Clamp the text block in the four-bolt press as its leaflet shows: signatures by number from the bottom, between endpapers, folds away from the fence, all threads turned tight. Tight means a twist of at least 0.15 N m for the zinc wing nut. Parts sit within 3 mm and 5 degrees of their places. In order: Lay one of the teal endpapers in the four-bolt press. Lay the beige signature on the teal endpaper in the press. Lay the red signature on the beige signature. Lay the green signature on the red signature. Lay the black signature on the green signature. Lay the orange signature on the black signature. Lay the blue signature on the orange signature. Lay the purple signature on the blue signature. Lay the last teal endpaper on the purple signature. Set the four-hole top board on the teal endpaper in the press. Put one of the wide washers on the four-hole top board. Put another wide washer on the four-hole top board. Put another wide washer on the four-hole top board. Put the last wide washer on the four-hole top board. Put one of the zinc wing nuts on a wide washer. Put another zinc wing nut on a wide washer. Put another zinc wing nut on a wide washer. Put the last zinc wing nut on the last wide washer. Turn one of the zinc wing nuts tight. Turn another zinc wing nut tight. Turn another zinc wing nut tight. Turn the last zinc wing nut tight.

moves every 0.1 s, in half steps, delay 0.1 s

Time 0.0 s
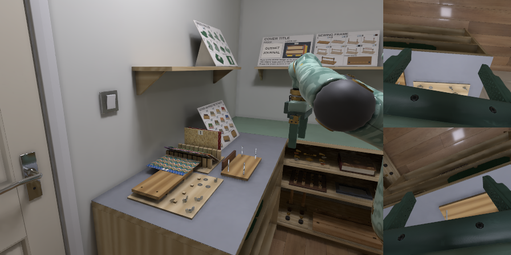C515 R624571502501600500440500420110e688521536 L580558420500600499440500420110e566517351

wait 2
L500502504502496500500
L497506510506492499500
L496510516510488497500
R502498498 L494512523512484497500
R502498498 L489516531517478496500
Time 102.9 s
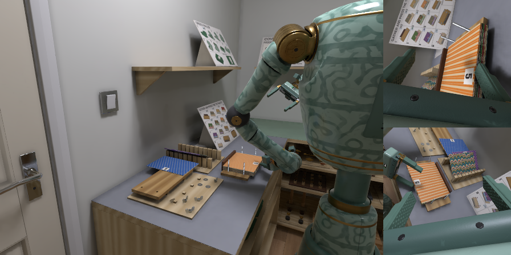C515 R609546550419549468443447562110e692505508 L583606519471518594522597488098e545547473

L500500504
hold
hold
hold
L502478498
L502462498500500500500
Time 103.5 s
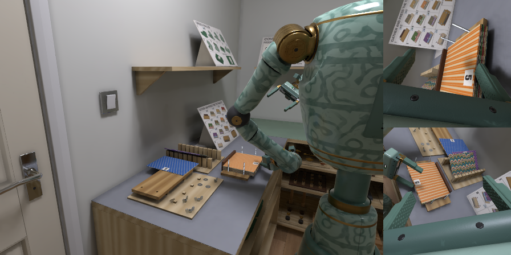C515 R609546550419549468443447562110e692505508 L583605519471518594522597488098e544547474

L483474508498500496500
L458494520495500491500
L443504526493500489500e459460526
L441506528493500487500
L447508527
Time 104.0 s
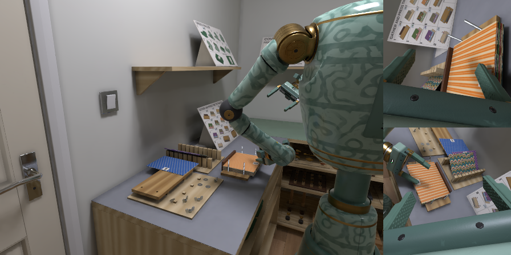C515 R609546550419549468443447562110e692505508 L576601523472523593527595485098e537541477

L457508522498500496500
L475504511
hold
hold
hold
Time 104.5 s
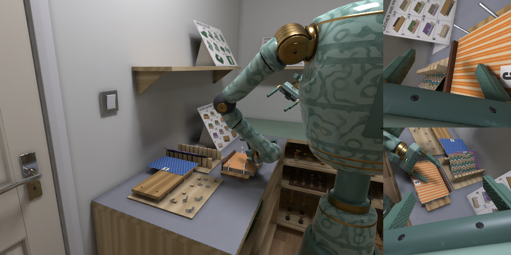C515 R609546550419549468443447562110e692505508 L567603527473526593531593483098e532535479

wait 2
L500502500
L500504500
L502504500
L500504500
L500504498
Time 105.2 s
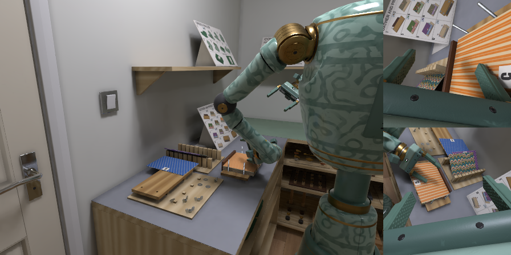C515 R609546550419549468443447562110e692505508 L567604527473526593531593483098e532536479

L500504498
L500504498
L500498500
hold
L500500500
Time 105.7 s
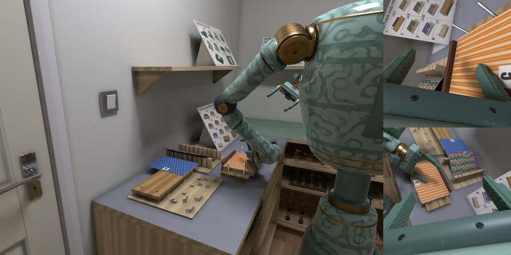C515 R609546550419549468443447562110e692505508 L567604527473526593531593483098e533536479

L500500498
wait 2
L502500500
L502500502
hold
L502500504
hold
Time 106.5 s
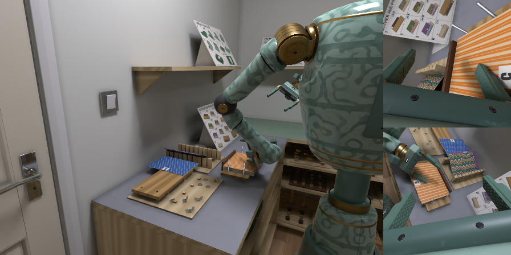C515 R609546550419549468443447562110e692505508 L567604528473526593531593483098e533536479

L502498502
L502488500
L500478500
L498482500
hold
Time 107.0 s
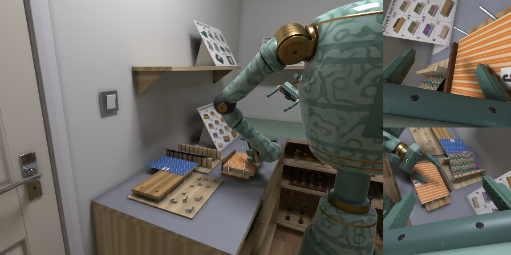C515 R609546550419549468443447562110e692505508 L567602528473526593532593483098e532535479

hold
hold
L507452495
L505412488498498498460
L471424485495490489460
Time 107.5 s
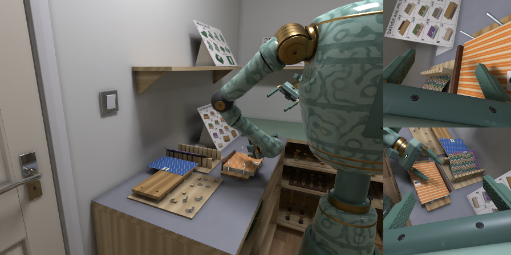C515 R609546550419549468443447562110e692505508 L568592527473527592532593482096e527531479

L433462483490480481460
L399492483487470468460
L381508481486460458460e443430470
L376516477489452451472e447426468
L376518477492446445500e451426465
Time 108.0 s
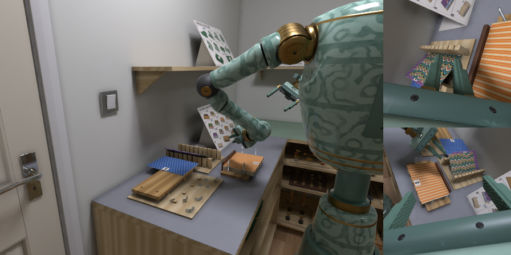C515 R609546550419549468443447562110e692505508 L545589523460545580560579486003e515518473

L376520477494442443500
L378522477496438445500
L380526475499434448500
L382528475501432448500
L382528475503432450500
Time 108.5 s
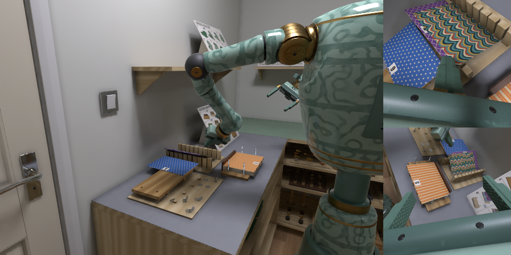C515 R609546550419549468443447562110e692506508 L509596516451572550587535535000e504497461

L382530475503432454500
L386534476504436458500
L392538479506442460500
L417542487505460470500
L442546494504476480500
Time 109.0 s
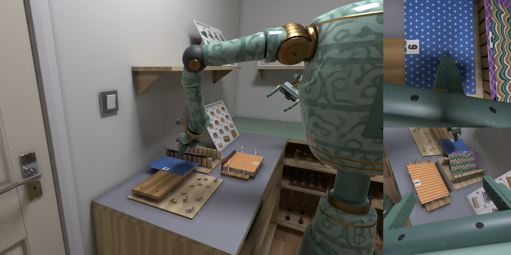C515 R609546550419549468443447562110e692506508 L480606510459586529562503578000e503495459

L468550499503488490500
L488550503500496498500
L498532502
hold
hold
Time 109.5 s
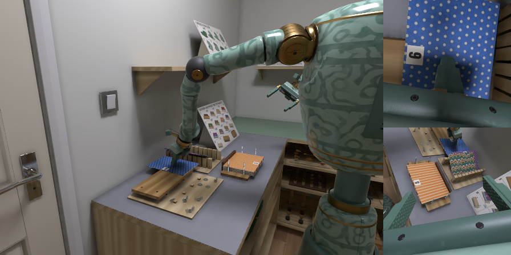C515 R609546551419549468443447562110e692506508 L475616510461588528558500582000e505503463

hold
hold
hold
L500502500
L500504500
L500504500
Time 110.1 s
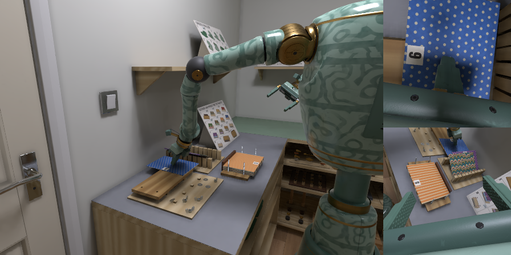C515 R609546550419549468443447562110e692506508 L475616510461588528558500581000e505503463

L500502500
hold
L500502500
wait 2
L505502494
L512502483
L517506476
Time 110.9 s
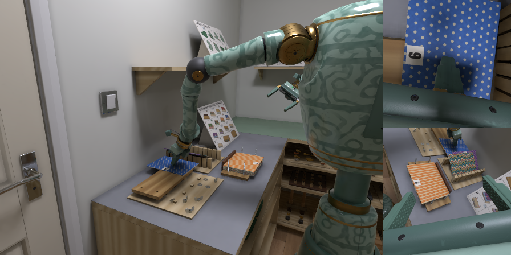C515 R609546550419549468443447562110e692506508 L475616510461588528558500581000e506503463

L517508474
L517512472
L519512472
L519512472
L517514472
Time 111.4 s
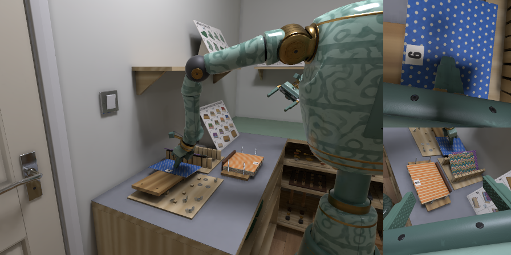C515 R609546550419549468443447562110e692506508 L480617503460587528558500581000e504502460

L517516472
L519518470
L517520472
hold
L503520492
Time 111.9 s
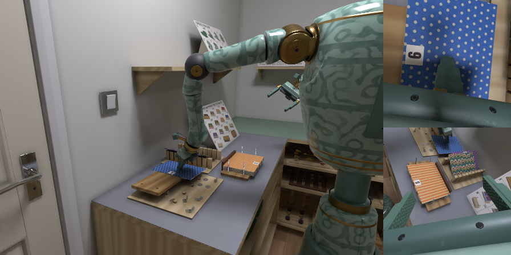C515 R609546550419549468443446562110e692506508 L483617498459587529558500581000e504500459

hold
hold
hold
L500474498
L502452500500498496540
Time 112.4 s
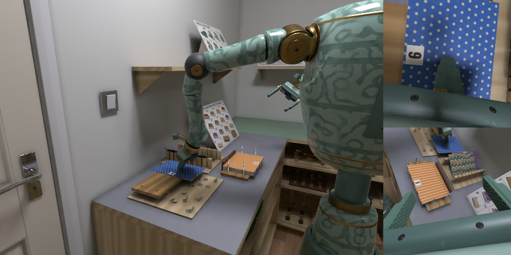C515 R609546550419549468443447562110e692506508 L484616497460587529558500581000e504500459

L501466514518496498540
L508496521536494498540
L513504509549490493540
L515500490557488490540
L517492470560488484518
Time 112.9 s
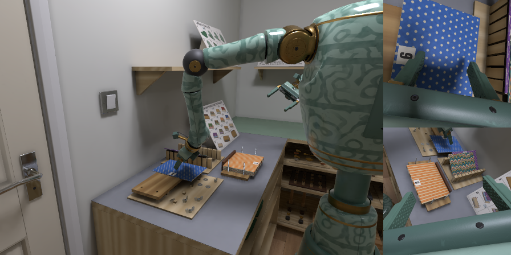C515 R609546550419549468443447562110e692506508 L485611500461578549553475581080e503497456

L521484454560488480500
L522478442559490476500
L523476434559492474500
L522474428559494470500
L522474422556496468500
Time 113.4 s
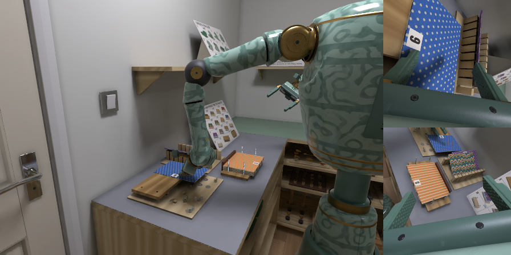C515 R609546550419549468443447562110e692506508 L492605484469545584533423554088e505509449

L523480418554498465500
L522488422550498467500
L515506449535498476500
L506526481517498488500
L500536504506500497500
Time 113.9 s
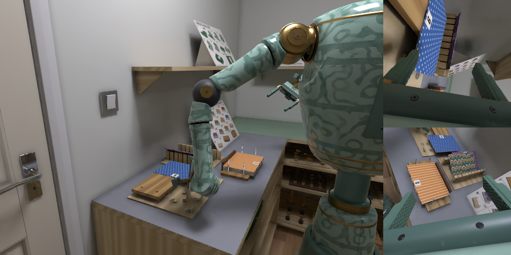C515 R609546550419549468443447562110e692506508 L497604469477520595511403523088e511522437

L497538510
L499524508
L500508502
hold
hold
L497498510500498500500
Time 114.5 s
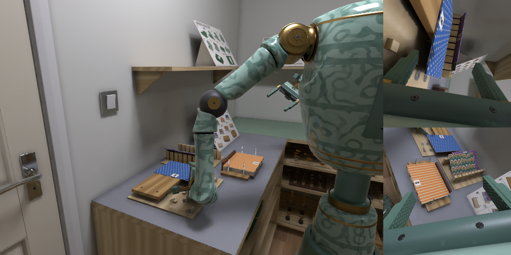C515 R609546550419549468443447562110e692506508 L496610470477519595510403522088e517530436

L496498522500496502500
L495498528
L495498528500498502500
L495496526500498502500
L495496524
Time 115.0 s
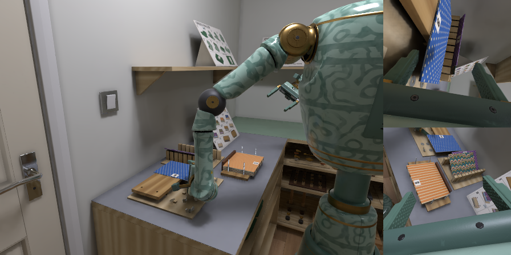C515 R609546550419549468443447562110e692506508 L495610476474519595511403522088e515529439

L497498514
L500498504500498500500
hold
L500500500500500500460
L500500498500500500460
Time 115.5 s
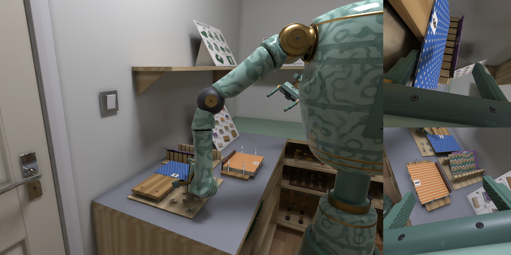C515 R609546550419549468443447562110e692506508 L495610479473519594511403523087e515528440

L500500500500500500460
L500498500500500500460
L500498500500500500467
hold
hold
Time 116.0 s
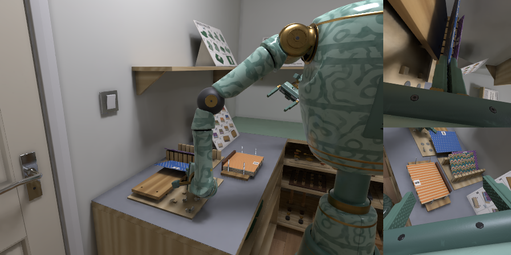C515 R609546550419549468443447562110e692506508 L495610479473519594511403523004e515528440

hold
L500464496
L501426492502502502500
L510410485497506514500
L522412478493508529500
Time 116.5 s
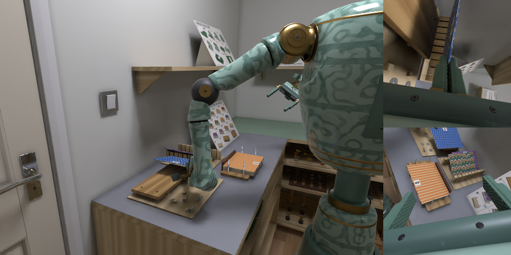C515 R609546550419549468443447562110e692506508 L495600478473520594513404524004e510521440

L545422477486510553500
L564436481479514570500
L577450490475518580500
L581460498475520582500
L586470509475520582500
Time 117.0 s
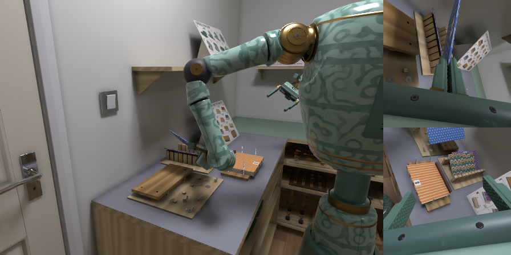C515 R609546550419549468443447562110e692506508 L512582474472523593569438536004e504505444

L589476515473520582500
L590480520474522580500
L592484524475522580500e509528513
L591488530475522580500
L593492534474524580500
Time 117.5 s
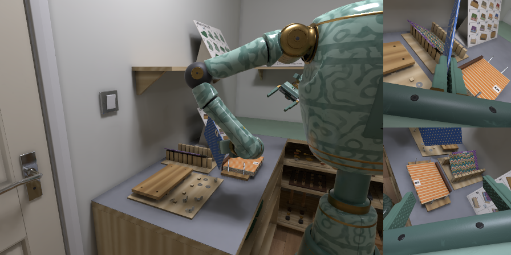C515 R609546550419549468443447562110e692506508 L533578479472525592596503529004e505508446

L595496534474524580500
L597498536474524578500
L598502543476524578500
L596506544474526578500e548570541
L595510550474526580500
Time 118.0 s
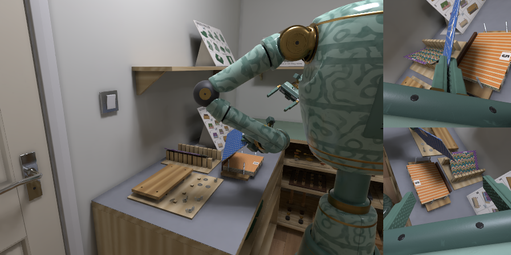C515 R609546550419549468443447562110e692506508 L560579490471529591565576496004e515527453

L591514552476526576500
L577522550479524564500
L558530544483520550500
L525542531491512531500
L498548518
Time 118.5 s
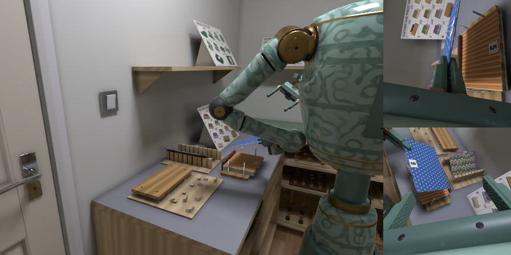C515 R609546550419549468443447562110e692506508 L578586503472530591515595473004e528539465

L489532505500502502500
hold
hold
hold
L500500500
hold
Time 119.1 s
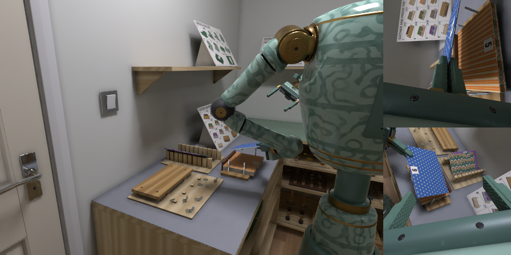C515 R609546550419549468443447562110e692506508 L576590504473530591514595473004e529539466

L500502500
L496516502500498500500
L492532503
L490540503500496502500
L490540501e515510506
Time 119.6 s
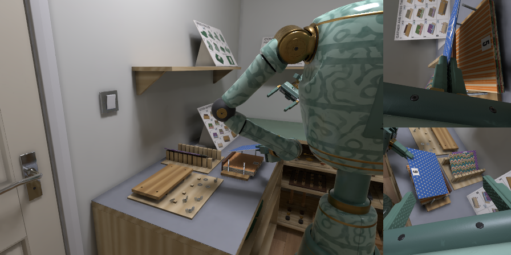C515 R609546550419549468443447562110e692506508 L575594504472530591514595473004e530540466

L496530502500498500500
L504520504504498498500
L506522501511496495500
L507530495515496492500
L505532492515496490500
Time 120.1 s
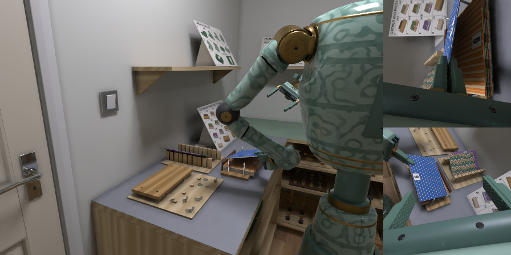C515 R609546550419549468443447562110e692506508 L575603505469526592516596478004e536545465

L505530492515496492500
L503522494511496495500
L502512496502498498540
L502504496500500498540
L504500496500500500540
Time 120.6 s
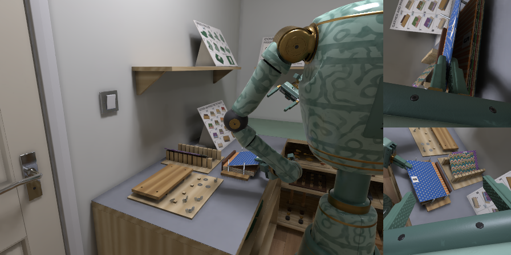C515 R609546550419549468443447562110e692506508 L576609504468519593522597487022e541549462

L504498498500500500540
L506498497500500500540
L526500485500500500524
L546498479
L552488507
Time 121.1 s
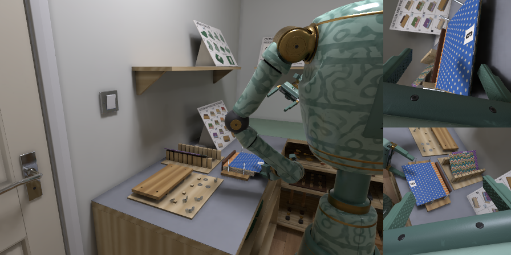C515 R609546550419549468443447562110e692506508 L580609501468520593522597487108e544552460

L543478547
L539474568
L535476568
L511484547
L487492525
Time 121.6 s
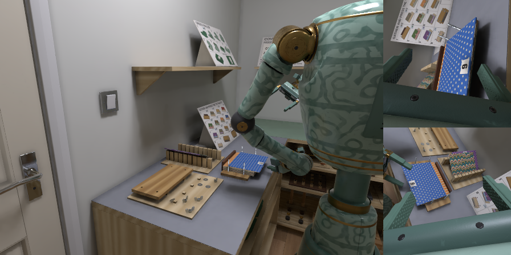C515 R609546551419549468443447562110e692506508 L590604515468519593522597487108e549551469

L474498513e482486518
L473500511
L472500513
L474500513
L485498508
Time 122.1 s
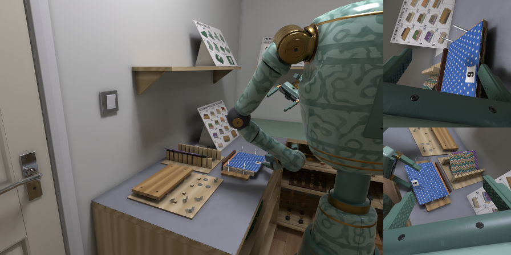C515 R609546550419549468443447562110e692506508 L584604519468520593522597487108e544548472

L494498501
hold
hold
L515480492
L528458483500500498500
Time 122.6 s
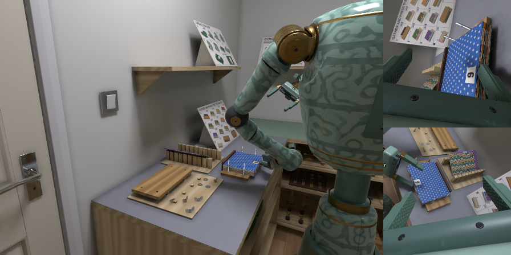C515 R609546550419549468443447562110e692506508 L583603519468520593522597487108e543548472

L516442480503498488500
L486438482509494475460
L439460488515486449460
L400488493524480426460
L386502496527478414460e423446472
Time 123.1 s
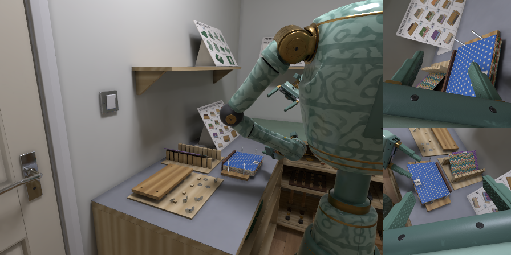C515 R609546550419549468443447562110e692506508 L577591515467522592549587497068e531541466

L388506496528478410460
L392508499527476412482
L394510499527476412500
L396512499525476412500
L396514499525476412500
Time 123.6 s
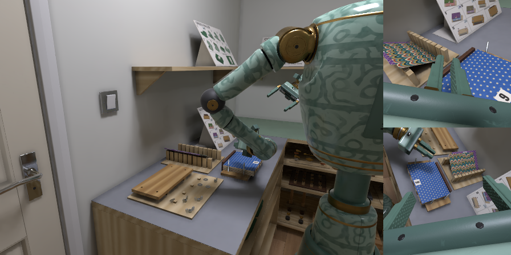C515 R609546550419549468443447562110e692506508 L548594514467525591594521528013e515526458

L393516501526474410500e467450486
L393518501525472412500e473454489
L393518501523472412500e479460492
L394520499523472412500
L391524501523472414500
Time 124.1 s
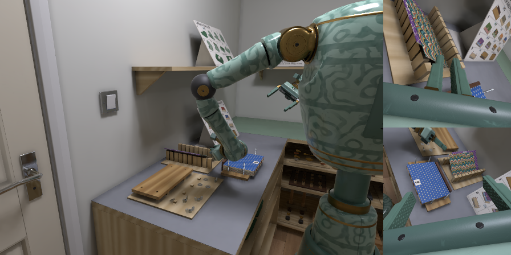C515 R609546550419549468443447562110e692506508 L519599514468530590568441544013e508515455

L395528503521472420500
L421526520512482447500
L452522535505490472500
L481512528
L495504512
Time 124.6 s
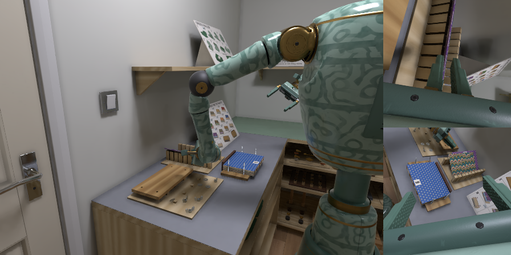C515 R609546550419549468443447562110e692506508 L498605519469534589522412541013e509516455

hold
hold
hold
hold
L495502514
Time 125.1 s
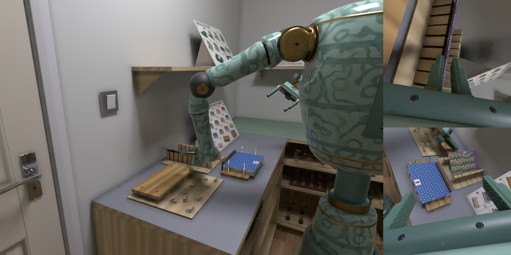C515 R609546550419549468443447562110e692506508 L498606520469534589522412542013e509516455

L487506527500498502500
L487508529
L490508523
L492506517
L494504515
